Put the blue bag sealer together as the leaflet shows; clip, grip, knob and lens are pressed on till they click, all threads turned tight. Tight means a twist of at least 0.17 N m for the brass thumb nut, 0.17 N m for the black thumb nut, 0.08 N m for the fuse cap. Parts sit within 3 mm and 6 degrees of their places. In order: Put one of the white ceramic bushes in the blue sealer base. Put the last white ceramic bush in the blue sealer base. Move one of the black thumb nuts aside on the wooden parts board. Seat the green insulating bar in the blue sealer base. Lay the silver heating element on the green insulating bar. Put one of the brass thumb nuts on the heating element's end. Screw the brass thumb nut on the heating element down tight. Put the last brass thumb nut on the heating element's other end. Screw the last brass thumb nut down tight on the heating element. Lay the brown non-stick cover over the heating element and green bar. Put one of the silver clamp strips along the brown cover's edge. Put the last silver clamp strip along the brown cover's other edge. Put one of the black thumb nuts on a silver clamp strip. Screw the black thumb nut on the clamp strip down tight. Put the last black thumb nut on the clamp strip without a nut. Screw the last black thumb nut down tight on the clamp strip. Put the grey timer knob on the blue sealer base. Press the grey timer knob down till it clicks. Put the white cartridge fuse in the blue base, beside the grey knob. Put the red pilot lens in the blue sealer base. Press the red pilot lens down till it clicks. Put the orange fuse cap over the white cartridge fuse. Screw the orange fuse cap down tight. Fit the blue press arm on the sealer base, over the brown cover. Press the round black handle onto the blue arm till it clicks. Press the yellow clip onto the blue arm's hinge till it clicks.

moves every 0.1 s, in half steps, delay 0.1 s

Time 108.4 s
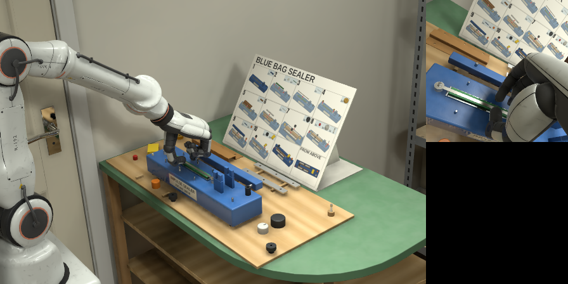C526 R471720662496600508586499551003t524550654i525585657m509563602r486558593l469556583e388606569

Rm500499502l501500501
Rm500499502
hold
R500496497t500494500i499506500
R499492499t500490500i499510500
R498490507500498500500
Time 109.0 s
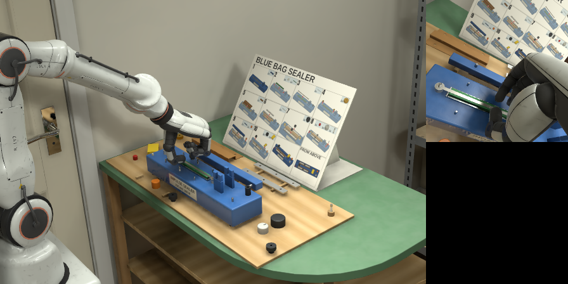C526 R471719662496600508586499551007t524546654i525588657m509562605r486557594l470556585e388606568

R497494517499496499500i499504500
R495498538499490499500
R490500565499484499500
R488500589499478499500
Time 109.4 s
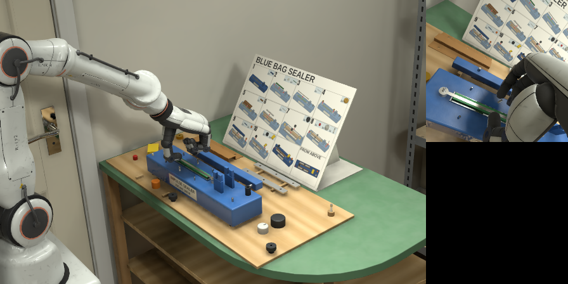C526 R470718669497600507583499556017t524540654i524594657m509562605r486557594l470556585e391606573

R486498607497474497500
R486498616497472497500
R484500620500470497500
R483498618501470499500
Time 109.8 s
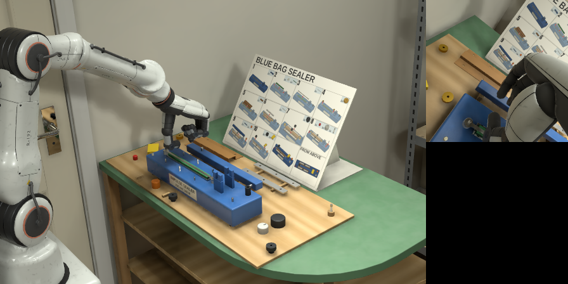C526 R467719692498600502571500571017t524540654i524594657m509562605r486557594l470556585e399610587

R481498620501472499500
R483498618502472496500
R484498617502472496500
R485504611503472497500
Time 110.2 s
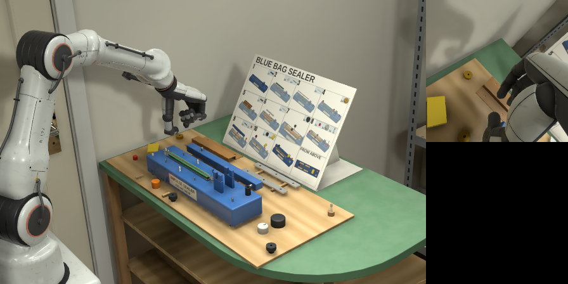C526 R464719715499600500556500583017t524540654i524594657m509562605r486557594l470556585e404616600

R488516594503476497500
R490530573504482499500
R495544547504488499500
R497546525504494499500
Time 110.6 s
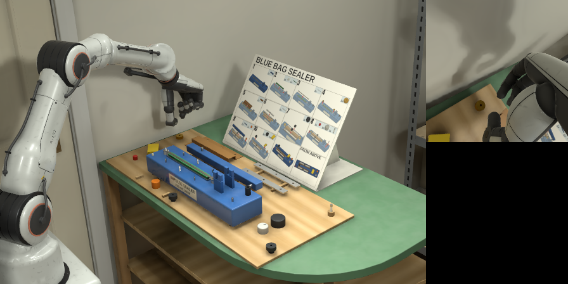C526 R461724737501600499539500592017t524540654i524594657m509562605r486557594l470556585e410629617

R497532508
R499516499
hold
hold
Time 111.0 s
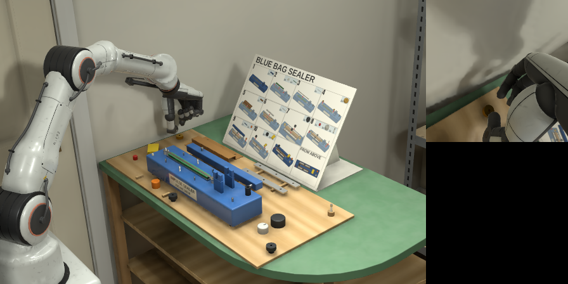C526 R461731740501600500538499593017t524540654i524594657m509562605r486557594l470556585e410631619

R500498497
hold
R500506497
R500520497
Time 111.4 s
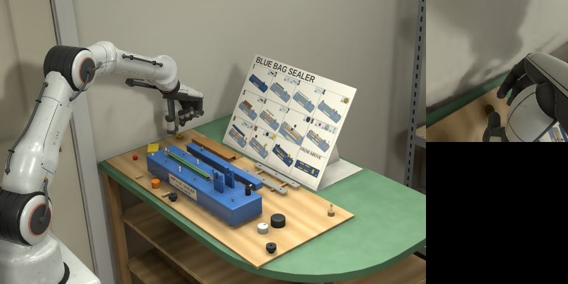C526 R461731740501600501538499593017t524540654i524594657m509562605r486557594l470556585e410631619

R500530497
R500528497
R500522497
R500514497
